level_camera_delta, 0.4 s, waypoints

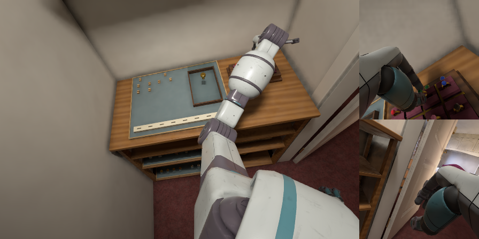R 462 981 150, 18 82 54, 57 -53 62, 30, tips 21 33 154, 30 83 155, 6 83 154. L 288 708 788, -2 100 9, 7 10 -99, 0, tips 21 -43 153, 24 -70 155, 9 -55 79. Base. Camera 1604, -15 83 53, 98 18 0

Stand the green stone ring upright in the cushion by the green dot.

R500500500500500500500t500500500i500500500m500500500 L503506505502500499500t501491497i501509497m500500500 B500500500
